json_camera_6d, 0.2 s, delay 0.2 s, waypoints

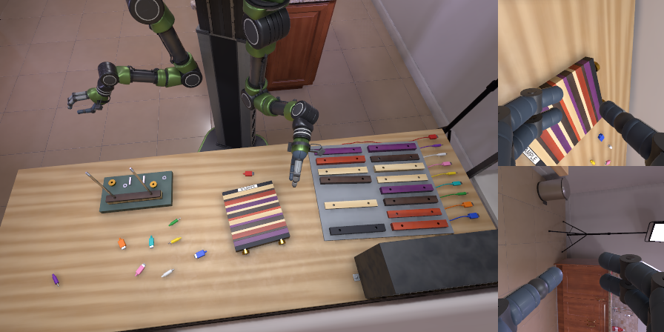R -765 -256 1224, -90 44 6, -24 -37 -90, 34, tips 0 -26 146, 12 25 146, -12 25 146. L 163 49 985, -10 93 35, -15 33 -93, 34, tips 0 26 146, 12 -25 147, -12 -25 147. Base. Camera 1923, 0 -47 -88
{"right": {"position": [-0.765, -0.256, 1.224], "rotation": [0.371, 0.819, -0.438, -0.243, -0.369, -0.897], "gripper": 0.034, "thumb": [0.000, -0.026, 0.146], "index": [0.012, 0.025, 0.146], "middle": [-0.012, 0.025, 0.146]}, "left": {"position": [0.163, 0.049, 0.985], "rotation": [0.983, 0.146, -0.106, -0.150, 0.335, -0.930], "gripper": 0.034, "thumb": [0.000, 0.026, 0.146], "index": [0.012, -0.025, 0.147], "middle": [-0.012, -0.025, 0.147]}, "base": [0.000, 0.000, 0.000]}

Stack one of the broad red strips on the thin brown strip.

{"right": {"position": [-0.766, -0.256, 1.224], "rotation": [0.370, 0.820, -0.437, -0.242, -0.369, -0.897], "gripper": 0.034, "thumb": [0.000, -0.026, 0.145], "index": [0.012, 0.024, 0.146], "middle": [-0.012, 0.024, 0.146]}, "left": {"position": [0.275, 0.008, 1.066], "rotation": [1.000, 0.030, 0.007, -0.015, 0.666, -0.746], "gripper": 0.035, "thumb": [0.000, 0.027, 0.146], "index": [0.012, -0.025, 0.147], "middle": [-0.012, -0.025, 0.146]}, "base": [0.000, 0.000, 0.000]}
